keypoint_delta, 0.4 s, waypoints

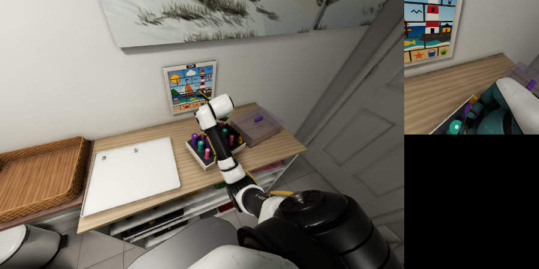R 58 471 542, -29 94 18, 54 0 84, 2, tips 16 34 124, 16 57 126, 6 45 62, -10 43 56, -22 42 51. Base. Head -29 46. Camera 641, 0 73 69, 100 0 0

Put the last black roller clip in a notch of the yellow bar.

R554513547518500531522500515t502514495i502486495m500500500r500499500l500500500 B500500500
